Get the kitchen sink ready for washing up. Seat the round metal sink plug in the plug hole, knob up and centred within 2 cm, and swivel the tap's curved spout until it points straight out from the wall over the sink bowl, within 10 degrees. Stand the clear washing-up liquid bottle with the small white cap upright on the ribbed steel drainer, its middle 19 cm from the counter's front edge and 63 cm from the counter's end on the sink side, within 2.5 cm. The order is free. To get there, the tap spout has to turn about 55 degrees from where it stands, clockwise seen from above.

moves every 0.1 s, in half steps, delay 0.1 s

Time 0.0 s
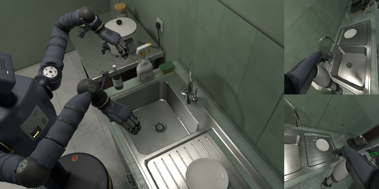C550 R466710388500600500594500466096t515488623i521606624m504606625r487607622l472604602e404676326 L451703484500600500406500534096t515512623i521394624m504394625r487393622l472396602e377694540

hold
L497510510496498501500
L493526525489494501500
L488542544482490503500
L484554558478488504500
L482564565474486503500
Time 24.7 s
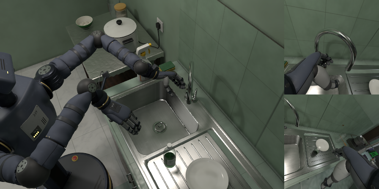C550 R466710388500600500594500466096t515488623i521606624m504606625r487607622l472604602e404676326 L528745455545569444422500437060t515491624i521416626m503416625r487415622l472414609e428708520

L512490487
hold
hold
L498500499
hold
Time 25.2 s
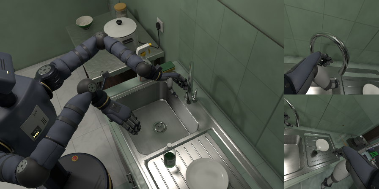C550 R466710388500600500594500466096t515488623i521606624m504606625r487607622l472604602e404676326 L530744452547567443424499436060t515491624i521416626m503416625r487415622l472414609e430708519

hold
L507500491t500494500i500503499m501504500r500504500l500503500
L513500485501500498500t500493501i500504500m501505501r500505500l500504500
L516500482i500505500m500505500r500505500l500504500
L516500482t500496500i500505500m500505500r500505500l500504500
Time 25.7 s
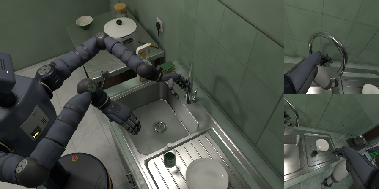C550 R466710388500600500594500466096t515488623i521606624m504606625r487607622l472604602e404676326 L532744450548567443424500436051t515486624i521419625m504420626r487419622l472417610e432708516

L514498481t500496500i500505500m500505500r500505500l500504500
L513498483i500505500m500505500r500505500l500504500
L513498483t500496500i500505500m500505500r500505500l500504500
L515500483t500496500i500505500m500505500r500505500l500504500
L515500483t500496500i500505500m500505500r500505500l500504500
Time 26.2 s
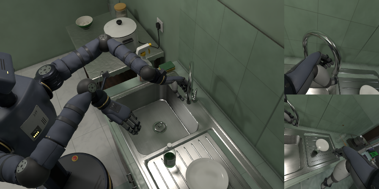C550 R466710388500600500594500466096t515488623i521606624m504606625r487607622l472604602e404676326 L536744445548567443424500436038t515480624i521427625m504427625r487427622l472424610e436708511

L513500485t500496500i500505500m500505500r500505500l500504500
L507498490t500496500i500505500m500505500r500505500l500504500
Lt500496500i500505500m500505500r500505500l500505500
Lt500495500i500505500m500505500r500505500l500505500
Lt500495500i500506500m500503500r500505500l500506500
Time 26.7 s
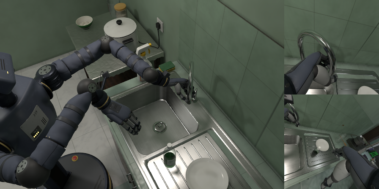C550 R466710388500600500594500466096t515488623i521606624m504606625r487607622l472604602e404676326 L538743442548567443424500436024t515474625i521435626m504435626r487435622l472431610e438708509

L498500499t500495500i500506500m500500499r500505500l501506500
Lt499498500i500506500r500505500l501506500
Lt500497499i500502499m500503499r500505500l500506500
Lt501491497i500505497m500505499
Lt501490497
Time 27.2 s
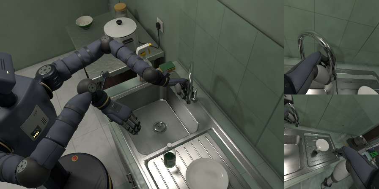C550 R466710388500600500594500466096t515488623i521606624m504606625r487607622l472604602e404676326 L538743442548567443424500436018t515471625i521440626m504436625r487442622l473439610e438708509

hold
Li499505499r500502499l500501500
Lt501490498m500504499
L498500501t501489497i499506499
L482500505500506500500t501487497i500507498m500505499r501502499
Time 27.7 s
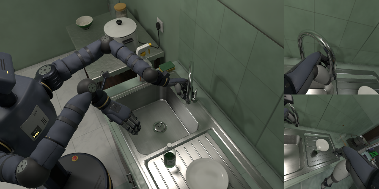C550 R466710388500600500594500466096t515488623i521606624m504606625r487607622l472604602e404676326 L538744442548567443423500436016t515470624i521440625m504437625r487444622l472442610e438708509

L466500511500512500500t501487496
L451500518500514500500
L444500522500518500500
L444500528498520499500
L445500532498518499500
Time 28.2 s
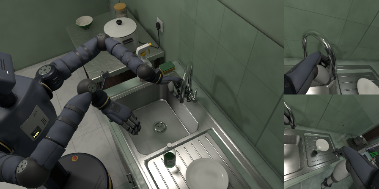C550 R466710387500600500594500466096t515488623i521606624m504606625r487607622l472604602e404676326 L528744445542567439417501445016t515469624i521440625m504436626r488443622l472442610e431709518

L448500537499518502500
L451500540499520502500
L455500543500520500500
L455502548500518500500
L461500551500518500500
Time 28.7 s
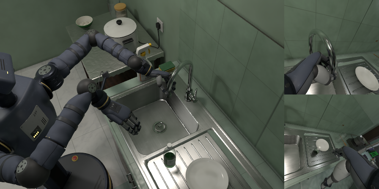C550 R466710388500600500594500466096t515488623i521606624m504606625r487607622l472604602e404676326 L514744454530567432408501461015t515469624i521442625m504437626r488442622l472442610e415710530

L465500550499520502500t502487497i499503499m500505498
L473500544498516501500t502486496i499503499m500507497l500501500
L480500536498512499500
L488500520
hold
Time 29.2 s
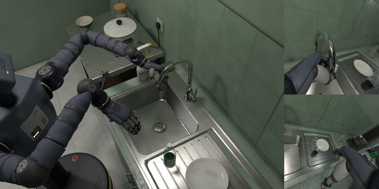C550 R466710388500600500594500466096t515488623i521606624m504606625r487607622l472604602e404676326 L505744467519567428403501475012t516468624i520444625m504438625r488442622l472443610e402712536

hold
Lt500491497m501505498
Lt500497500i500501500m500502500r500501500
L500500500499498502500t500501500i500499500m500499500r500499500l500499500
Lt500502500i500498500m500498500r500498500l500497500
L499500498500498500500t500503500i500496500m500496500r500496500l500496500
